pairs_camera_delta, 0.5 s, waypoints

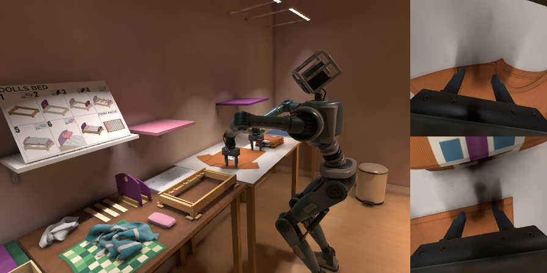R 405 101 1792, 8 97 24, 79 9 -60, 60. L 175 191 1497, 8 97 24, -80 -8 60, 60. Base. Camera 1362, -7 -97 -25

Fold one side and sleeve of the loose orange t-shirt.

R: position x=+0 y=+4 z=+1 rotation rx=-0.1 ry=-0.2 rz=+0.1 | L: position x=+0 y=+4 z=+1 | base forward=+0 left=+0 turn_left=+0.0
